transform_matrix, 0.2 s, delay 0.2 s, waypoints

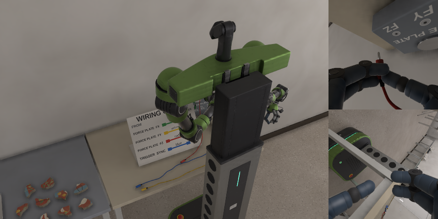R 188 -593 -8, -62 60 -51, -67 -7 74, 22, tips 0 -20 129, 12 19 130, -12 19 131. L 492 -319 117, 56 -54 -63, 73 68 6, 0, tips 0 6 128, 12 -1 127, -12 -12 132. Base. Camera -890 757 1487, 68 -35 -65, -48 -88 -3
right matrix: -0.403 -0.673 -0.620 0.188 -0.799 -0.072 0.597 -0.593 -0.447 0.736 -0.509 -0.008; gripper: 0.022; thumb: 0.000 -0.020 0.129; index: 0.012 0.019 0.130; middle: -0.012 0.019 0.131
left matrix: -0.397 0.730 0.556 0.492 0.500 0.680 -0.537 -0.319 -0.770 0.065 -0.635 0.117; gripper: 0.000; thumb: 0.000 0.006 0.128; index: 0.012 -0.001 0.127; middle: -0.012 -0.012 0.132
base: 0.000 0.000 0.000

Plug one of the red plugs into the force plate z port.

right matrix: -0.406 -0.678 -0.612 0.188 -0.795 -0.068 0.603 -0.593 -0.451 0.732 -0.512 -0.008; gripper: 0.021; thumb: 0.000 -0.019 0.129; index: 0.012 0.018 0.130; middle: -0.012 0.020 0.131
left matrix: -0.241 0.773 0.587 0.518 0.599 0.594 -0.537 -0.306 -0.764 0.222 -0.606 0.106; thumb: 0.000 -0.001 0.123; index: 0.012 0.000 0.127; middle: -0.012 0.000 0.126
base: 0.001 0.000 0.000
